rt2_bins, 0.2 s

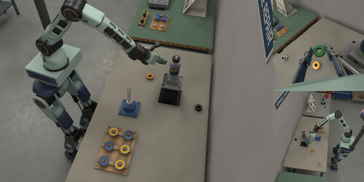R 589 254 1057, 30 68 -67, 91 -42 -3, 47. Base. Camera 856 -799 2061, -24 59 -77, 93 37 0

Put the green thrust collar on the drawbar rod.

0 116 93 139 130 126 124 186 128 128 128
